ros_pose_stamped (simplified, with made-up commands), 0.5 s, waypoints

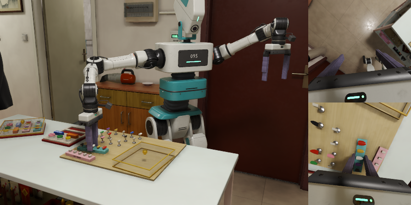R 326 -651 31, 0 0 -100, 72 -69 0, 35. L 521 234 313, 0 0 -100, 0 -100 0, 128. Base. Camera 1497 -923 538, -87 43 -25, 44 90 0
right_pose: {position: {x: 0.3263, y: -0.6506, z: 0.0313}, orientation: {x: 0.920, y: 0.391, z: 0.000, w: 0.001}}
right_gripper: {position: 0.0352}
left_pose: {position: {x: 0.5213, y: 0.2342, z: 0.3125}, orientation: {x: -1.000, y: 0.000, z: 0.000, w: 0.000}}
left_gripper: {position: 0.1280}
base: {forward: 0.0000, left: 0.0000, turn_left: 0.000}

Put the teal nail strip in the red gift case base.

right_pose: {position: {x: 0.2880, y: -0.6492, z: 0.1039}, orientation: {x: 0.924, y: 0.383, z: 0.002, w: -0.002}}
right_gripper: {position: 0.0302}
left_pose: {position: {x: 0.5207, y: 0.2350, z: 0.3126}, orientation: {x: -1.000, y: 0.000, z: 0.000, w: 0.000}}
base: {forward: 0.0001, left: 0.0000, turn_left: 0.000}
